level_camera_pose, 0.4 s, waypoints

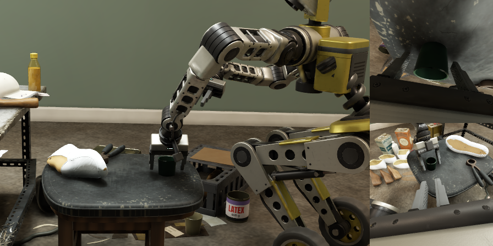R 70 383 1799, -36 45 -82, -93 -18 31, 16. L -29 546 1575, -5 86 50, -99 0 -10, 86. Camera 932, 1 25 97, 100 -5 0
R518596700464545418407482531016 L493637644495586550401500490086

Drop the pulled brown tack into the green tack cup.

L493634644495586550401500490086
